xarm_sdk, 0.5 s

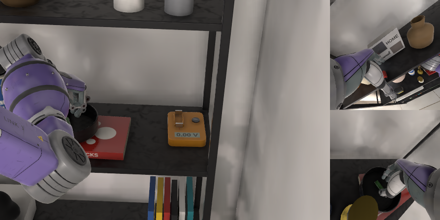R 530 -303 62, 4 2 -100, 69 -73 2, 32, tips 15 23 124, 24 70 125, 6 70 125, -10 40 66. L 415 -65 405, 0 0 -100, -100 0 0, 96, tips 15 12 123, 21 -106 124, 4 -106 125, -13 -107 122. Camera -465 -531 707, 85 0 -53, 2 -100 3
right.set_servo_cartesian([529.9, -303.5, 62.4, 179.0, -2.5, 43.3])
right.set_gripper_position(280)
right.move_thumb(14.7, 23.4, 124.4)
right.move_index(23.9, 70.4, 125.4)
right.move_middle(6.4, 69.7, 125.4)
right.move_ring(-10.1, 40.2, 66.1)
left.set_servo_cartesian([414.9, -64.9, 405.4, 180.0, 0.0, -89.9])
left.set_gripper_position(850)
left.move_thumb(15.1, 12.0, 123.1)
left.move_index(21.1, -105.7, 124.2)
left.move_middle(4.0, -106.2, 125.3)
left.move_ring(-12.5, -106.9, 121.6)

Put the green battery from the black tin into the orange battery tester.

right.set_servo_cartesian([530.4, -302.2, 39.1, 178.3, -2.1, 44.0])
right.set_gripper_position(277)
right.move_thumb(14.7, 23.4, 124.5)
right.move_index(23.8, 70.4, 124.8)
right.move_middle(6.4, 69.8, 125.3)
right.move_ring(-10.1, 40.2, 66.2)
left.set_servo_cartesian([414.9, -64.8, 405.3, 180.0, 0.0, -89.9])
